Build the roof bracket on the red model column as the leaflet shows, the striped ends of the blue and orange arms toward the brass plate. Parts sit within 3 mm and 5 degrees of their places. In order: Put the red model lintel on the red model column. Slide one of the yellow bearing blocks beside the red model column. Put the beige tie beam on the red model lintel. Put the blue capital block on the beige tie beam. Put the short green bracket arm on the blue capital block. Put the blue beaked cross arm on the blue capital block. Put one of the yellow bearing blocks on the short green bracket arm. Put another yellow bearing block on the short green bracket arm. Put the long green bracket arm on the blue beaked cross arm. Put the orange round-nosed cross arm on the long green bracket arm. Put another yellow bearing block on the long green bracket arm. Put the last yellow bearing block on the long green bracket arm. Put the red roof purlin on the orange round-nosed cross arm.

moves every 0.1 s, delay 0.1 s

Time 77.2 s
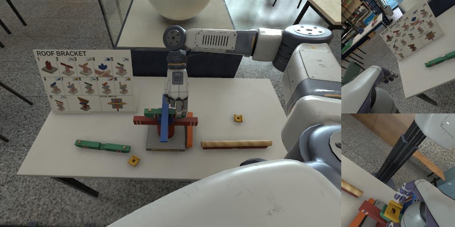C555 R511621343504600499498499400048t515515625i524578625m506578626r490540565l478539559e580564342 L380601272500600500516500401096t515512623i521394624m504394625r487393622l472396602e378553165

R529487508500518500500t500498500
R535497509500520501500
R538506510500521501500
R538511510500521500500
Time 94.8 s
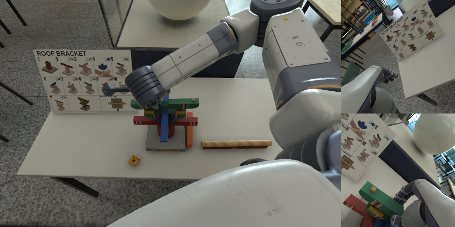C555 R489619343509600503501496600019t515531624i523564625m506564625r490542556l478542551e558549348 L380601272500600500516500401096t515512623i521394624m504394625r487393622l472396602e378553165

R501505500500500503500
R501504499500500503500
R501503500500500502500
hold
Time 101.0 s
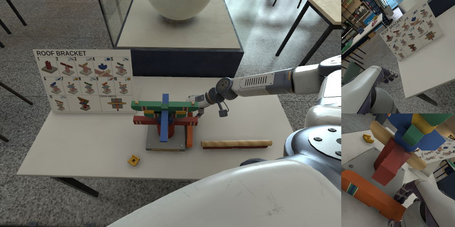C555 R524667362488599501401488506040t515520624i523574625m506574625r490540566l479539560e604571326 L380601272500600500516500401096t515512623i521394624m504394625r487393622l472396602e378553165

Rt500501500i500499500m500499500
Rt501505499i500498499m500498499r500500499l500500499
Rt501512497i499495498m500495498r500500497l500500497
Rt502517495i499491498m500491497
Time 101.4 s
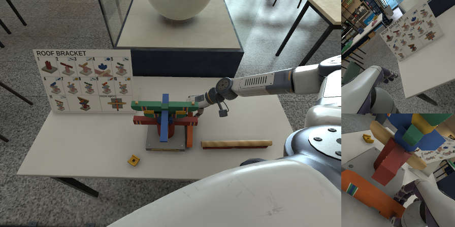C555 R524667362488599501401488506024t515527624i524566625m506566625r490540566l479539560e604571326 L380601272500600500516500401096t515512623i521394624m504394625r487393622l472396602e378553165

Rr500500497l501500497
Ri499492498r500500497l501501497
R500498501t501514496m499492497
R502497502r500500497l500500498
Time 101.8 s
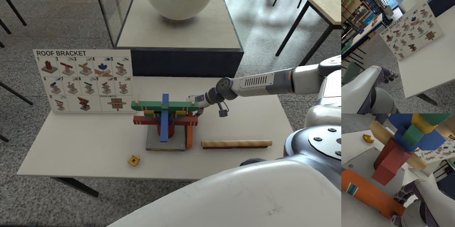C555 R524667362488599501401488506019t515530623i523565625m506565625r490540562l479539556e604571326 L380601272500600500516500401096t515512623i521394624m504394625r487393622l472396602e378553165

R506497508l500500498
R511498515r500501497l500500498
R514498521
R516499524
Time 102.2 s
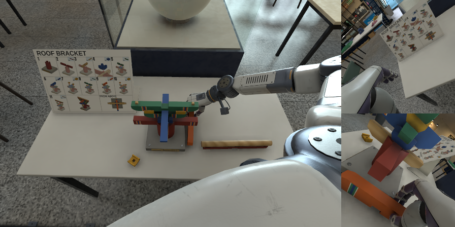C555 R526666365488599501401488506019t515530624i523564625m506564625r490540559l479540553e605571325 L380601272500600500516500401096t515512623i521394624m504394625r487393622l472396602e378553165

R516500524r500501499l500501499e495502504
R515501522e495502503
R511502516
R507503509t501513496i499493498m500494498r499501499l500501499
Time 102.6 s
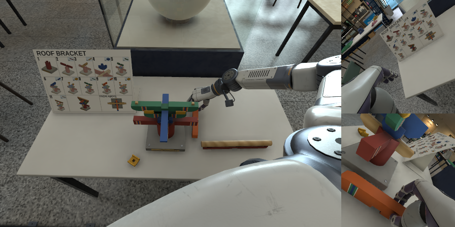C555 R532666374488599501401488506019t515530624i523564625m506564625r490541557l479540552e603572326 L380601272500600500516500401096t515512623i521394624m504394625r487393622l472396602e378553165

Rt500505499i500497499m500498499r500501500l500501500
R500501501t500499500i500501500m500501500r500499500l500499500
Rt500497500i500503500m500503500r500499501l500499501
Rt500496500i500505500m500505500
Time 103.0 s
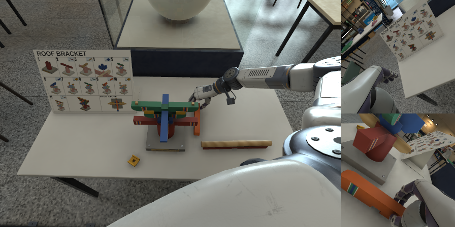C555 R534667376488599501401488506021t515529624i523565625m506565625r490542557l478541552e602573327 L380601272500600500516500401096t515512623i521394624m504394625r487393622l472396602e378553165

Rt500491500i500508500m500508500r500500503l501499503
Rr500500504l501499504
Rt500495500l500499503
Rl500500502
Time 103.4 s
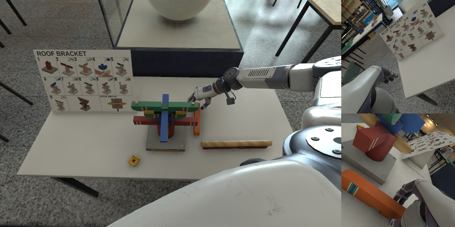C555 R534667376488599501401488506037t515521624i523573625m506573625r490541560l479539554e602573327 L380601272500600500516500401096t515512623i521394624m504394625r487393622l472396602e378553165

R500496500r500500502l500500502
R500491500
R500482497r500500502l500500502
R499474491500500498500r500500502
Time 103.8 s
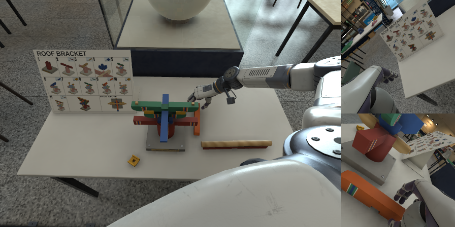C555 R534666376488599501401488506040t515519624i523574625m506574625r490541563l478539557e603573326 L380601272500600500516500401096t515512623i521394624m504394625r487393622l472396602e378553165

R498470481500500496500r500500502l501500502
R496472471500500495500r500500502
R496486466499500494500
R496502467499500494500
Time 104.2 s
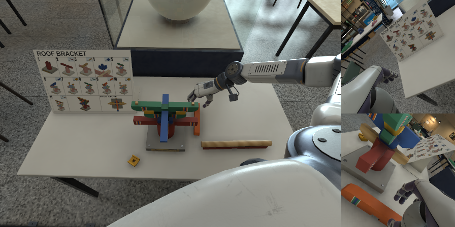C555 R533656370492600501400492506040t515519624i523574625m506574625r490541565l479539559e609565323 L380601272500600500516500401096t515512623i521394624m504394625r487393622l472396602e378553165

R497513476499500495500
R498516487499500496500
R499512495
hold
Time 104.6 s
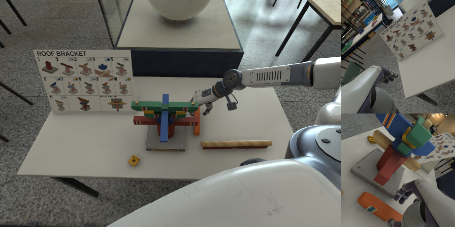C555 R532658360499600500400499506040t515519624i523574625m506574625r490541566l479539559e610564322 L380601272500600500516500401096t515512623i521394624m504394625r487393622l472396602e378553165

hold
hold
R501503501
R500508501500501500500
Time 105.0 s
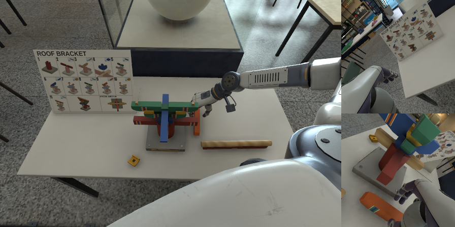C555 R532660360500600500400500506040t515519624i523574625m506574625r490541566l479539559e610564322 L380601272500600500516500401096t515512623i521394624m504394625r487393622l472396602e378553165

R500515501
R499519500501501500500
R499518500501501500500
R500513500
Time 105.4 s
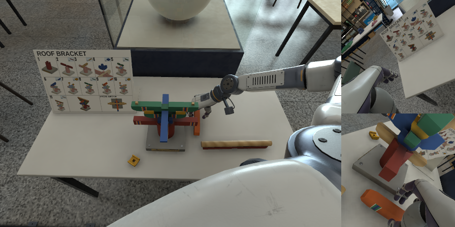C555 R532664360500600500400500507040t515519624i523574625m506574625r490541566l479539559e608566323 L380601272500600500516500401096t515512623i521394624m504394625r487393622l472396602e378553165

R500506500500501500500
hold
hold
Rt500505500i500495500m500495500
